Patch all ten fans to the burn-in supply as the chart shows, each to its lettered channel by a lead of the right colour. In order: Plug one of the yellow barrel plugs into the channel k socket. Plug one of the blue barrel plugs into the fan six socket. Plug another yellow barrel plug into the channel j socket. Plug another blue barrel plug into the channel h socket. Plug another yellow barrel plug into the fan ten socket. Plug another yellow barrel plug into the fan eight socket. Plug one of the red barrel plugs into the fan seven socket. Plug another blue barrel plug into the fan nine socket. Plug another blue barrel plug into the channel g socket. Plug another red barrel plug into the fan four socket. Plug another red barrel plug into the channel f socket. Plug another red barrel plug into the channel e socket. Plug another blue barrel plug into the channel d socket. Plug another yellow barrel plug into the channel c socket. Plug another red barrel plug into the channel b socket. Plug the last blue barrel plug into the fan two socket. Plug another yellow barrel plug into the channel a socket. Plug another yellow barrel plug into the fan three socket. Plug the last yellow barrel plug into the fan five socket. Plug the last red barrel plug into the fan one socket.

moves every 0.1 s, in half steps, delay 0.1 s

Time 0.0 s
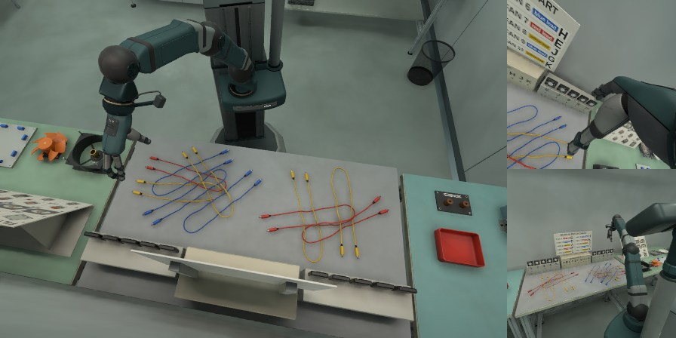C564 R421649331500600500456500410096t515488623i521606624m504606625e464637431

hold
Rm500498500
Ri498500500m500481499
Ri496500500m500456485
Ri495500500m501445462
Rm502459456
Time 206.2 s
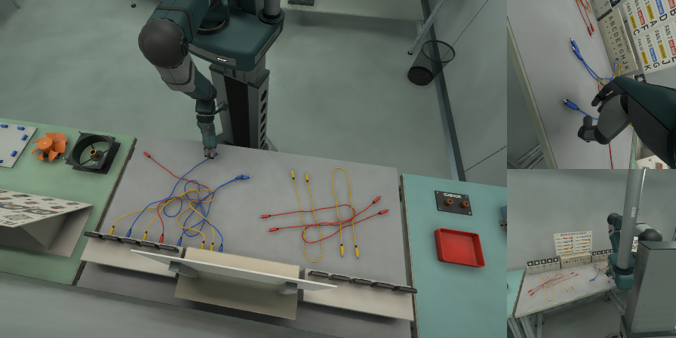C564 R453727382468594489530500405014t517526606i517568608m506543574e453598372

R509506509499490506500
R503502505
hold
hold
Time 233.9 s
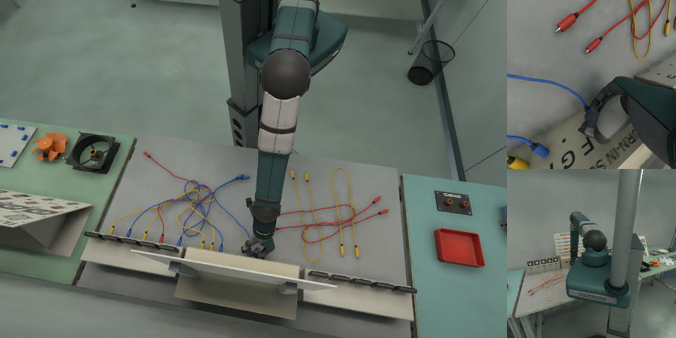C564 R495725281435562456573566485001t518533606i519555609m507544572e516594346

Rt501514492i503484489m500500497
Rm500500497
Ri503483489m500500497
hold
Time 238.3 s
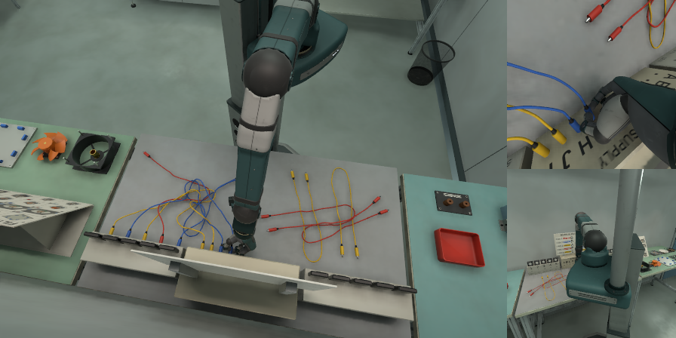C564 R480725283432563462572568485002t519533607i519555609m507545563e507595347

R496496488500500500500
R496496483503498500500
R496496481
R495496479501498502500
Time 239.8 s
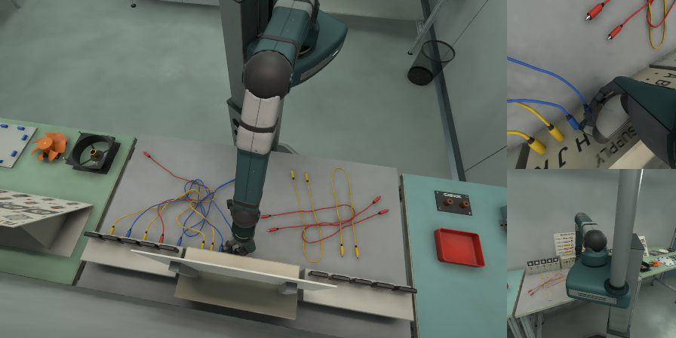C564 R479725282433564463572569489001t521533607i519555609m507545563e507596347

hold
Rt500511495i502487492
Rt500504498i500495497
Rt501499500i500501500
Rt501496500i500503499
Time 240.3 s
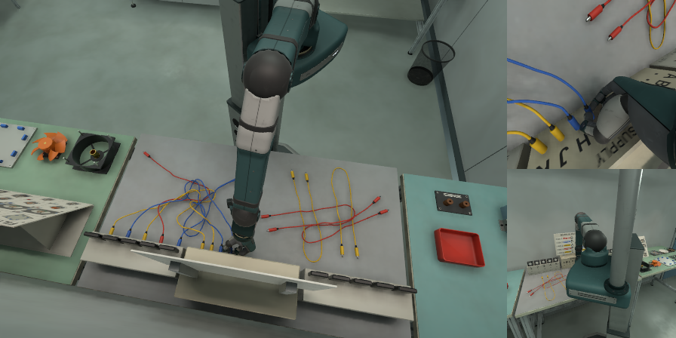C564 R479724282433564463572569489002t519534607i518556610m507545563e507595347

Rt501494500i500505499
R501500502t499494500i500509499m500499505
Rt498500500i499507499m500500506
Ri499503499m500500506
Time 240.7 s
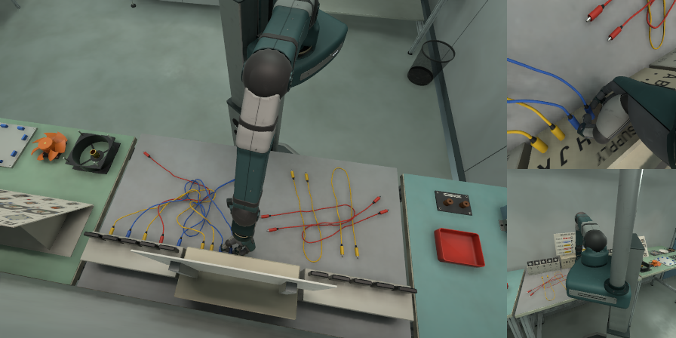C564 R479724282433564463572569489011t519527607i518563609m507544566e507595347

Rm500500506
Ri500499500m500499505
hold
hold
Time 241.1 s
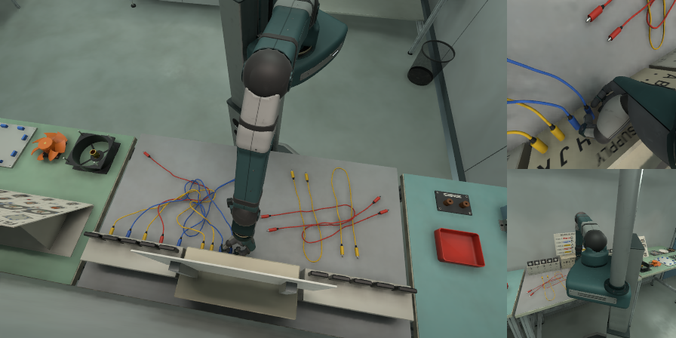C564 R479724282433564463572569489009t518530607i518564608m507544572e507595347

R509492509500500500500
R517484517500498500500t499496500i499504500m500500501
R521476527
R523472533
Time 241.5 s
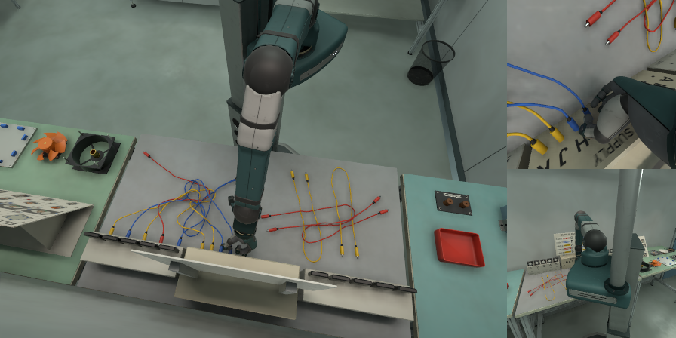C564 R482722285433564462572569489011t518528607i517566608m507543574e509590348

R528470539495508496500
R534474542487520492500
R548490540478536483500
R560508533471548476500
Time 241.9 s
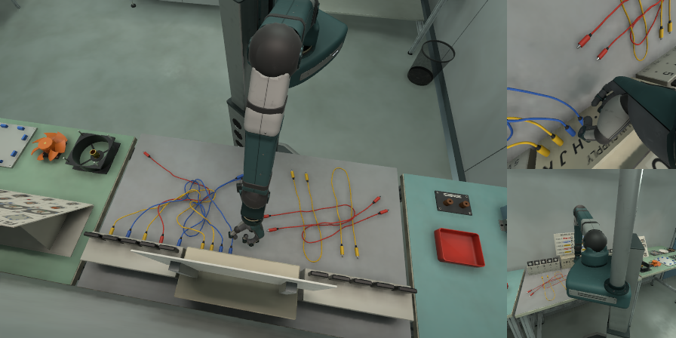C564 R487717292433564463573566481014t517526607i517568608m507543574e511583350

R569520532465554468500
R569526532465554464500
R564526531469548463500
R555524525473538465500
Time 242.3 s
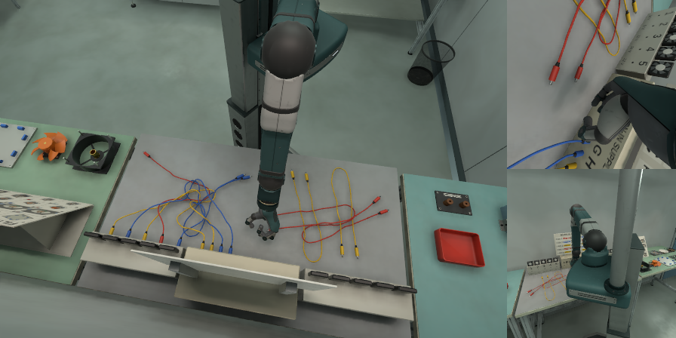C564 R503721301437573474568536436014t517526607i517568608m507543574e518584348

R544522520478530472500
R536518516483522475500
R526514513486518480500
R521512509490512485500
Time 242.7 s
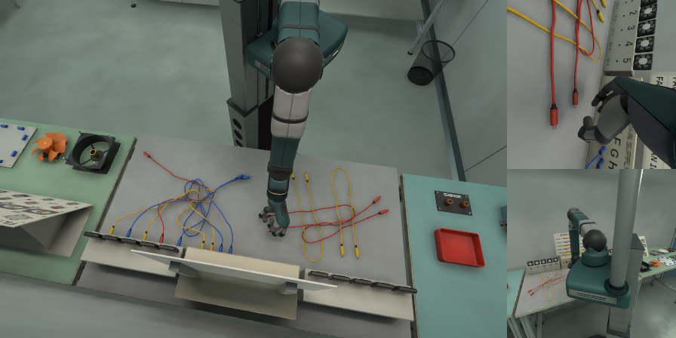C564 R512725305447581475557511419014t517526607i517568608m507543574e521590346

R515508507493508490500
R509504506495506493500
R504502502
hold
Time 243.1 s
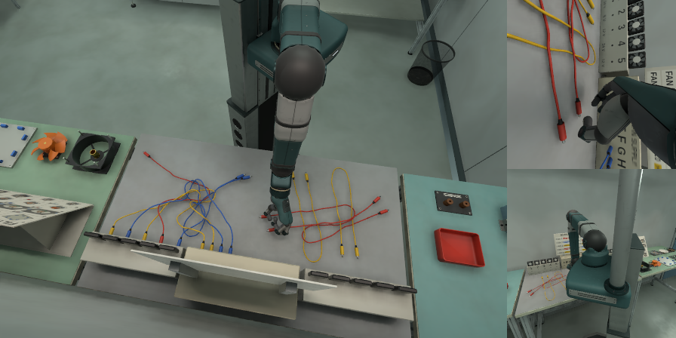C564 R514727307452583474552503415014t517526607i517568608m507543574e522592345

hold
hold
hold
R503512493
R504526485500498500500
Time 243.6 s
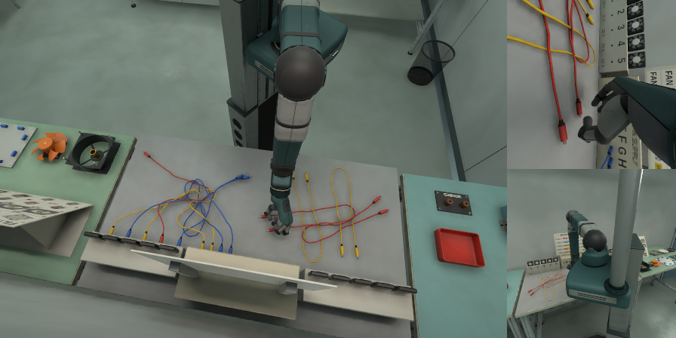C564 R514727306452583474552503415014t517526607i517568608m507543574e522592345

R505534482
R504534488
R504526495
R502518499
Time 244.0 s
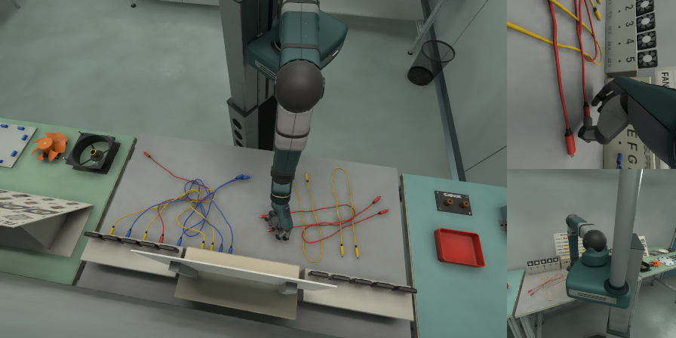C564 R515735304452584473553504415014t517526607i517568608m507543574e523600344

hold
hold
Rt501505499i501495500
hold
hold
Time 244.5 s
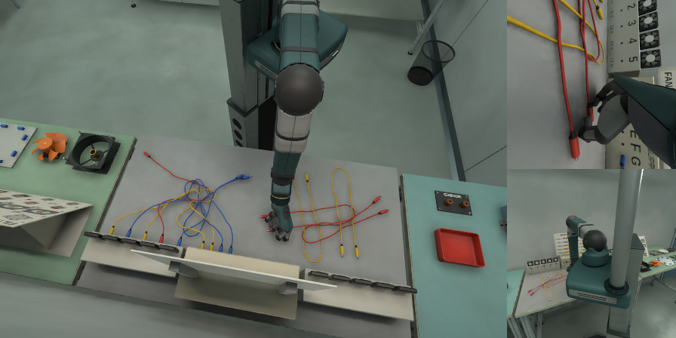C564 R515736303452583473553503415011t517528607i517566607m507543574e523601343

Rt500502500i500495500
hold
Rt500502500i501496500
Rt500503500i501496501
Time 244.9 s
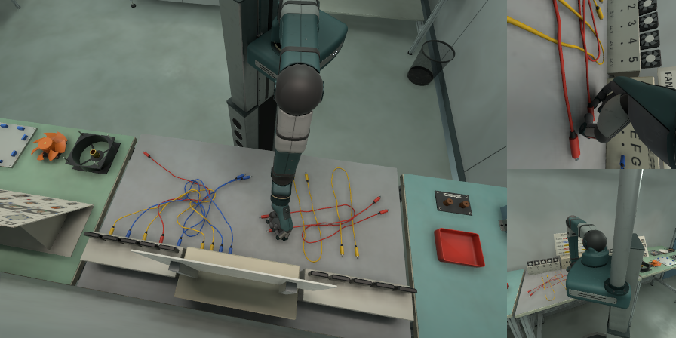C564 R515736303452583473553503415005t518531606i518560607m507543574e523601343

Rt500503500i501496501
Rt500499500i499500500
Rt500501499i500499499m500500499
Rt500503498i500497498m500500497
